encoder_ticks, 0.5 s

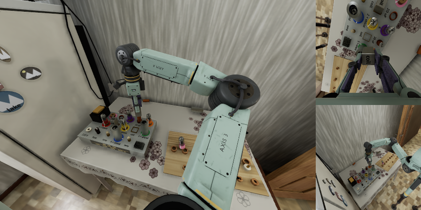R joints 20 115 -74 101 -63 100 -32, 594 271 229, 1 -1 -100, 88 48 0, 31. Torso joints 574. Base. Head 20 38. Camera 237 30 566, 74 27 -61, 34 -94 0
2273,3353,1201,3197,1332,3181,1687,31,574,0,0,2048,2276,2480

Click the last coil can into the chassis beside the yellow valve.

2232,3283,1130,3277,1254,3108,1962,21,574,0,0,2048,2277,2480
